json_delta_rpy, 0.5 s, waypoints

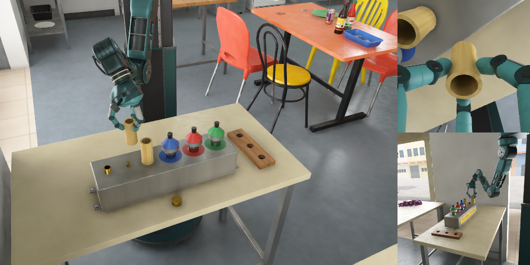R 463 -85 206, 0 1 -100, -75 -66 0, 31, tips 0 -24 151, 21 12 151, -20 12 152. Base. Camera 1368 -16 831, -79 14 -59, 15 99 3

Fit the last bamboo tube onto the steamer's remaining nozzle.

{"arm": {"position": {"x": 75.9, "y": -14.8, "z": 0.0}, "rotation": {"roll": 0.0, "pitch": -0.2, "yaw": 4.0}, "grip": 0.11, "thumb": {"thumb_x": 0.0, "thumb_y": 13.6, "thumb_z": -5.8}, "index": {"index_x": -18.5, "index_y": -10.1, "index_z": -9.6}, "middle": {"middle_x": 18.8, "middle_y": -10.9, "middle_z": -9.8}}}
